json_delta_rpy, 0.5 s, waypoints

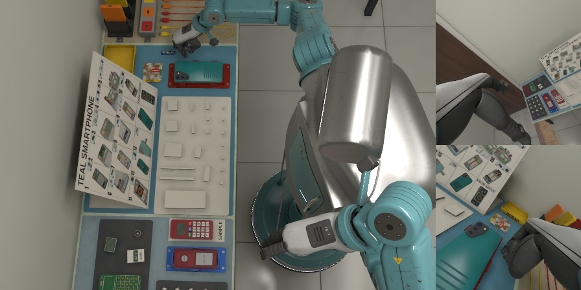R 351 -556 868, 5 16 -98, 96 -28 1, 0, tips 21 44 81, 17 48 125, 6 44 74. L 256 198 1483, 0 0 -100, -100 0 0, 96, tips 15 12 123, 21 -106 124, 4 -106 125. Base. Camera 387 268 2296, -4 -32 -95, -97 24 -4

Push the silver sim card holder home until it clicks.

{"right": {"position": {"x": -55.5, "y": 1.4, "z": 64.5}, "rotation": {"roll": 0.0, "pitch": 0.1, "yaw": 0.0}, "thumb": {"thumb_x": -0.1, "thumb_y": 0.0, "thumb_z": -0.1}, "index": {"index_x": 0.1, "index_y": -0.4, "index_z": 0.0}, "middle": {"middle_x": 0.1, "middle_y": -0.7, "middle_z": 0.3}}, "left": {"position": {"x": -0.5, "y": 0.0, "z": 0.0}}, "base": {"forward": -0.1, "left": -0.2, "turn_left": 0.0}}
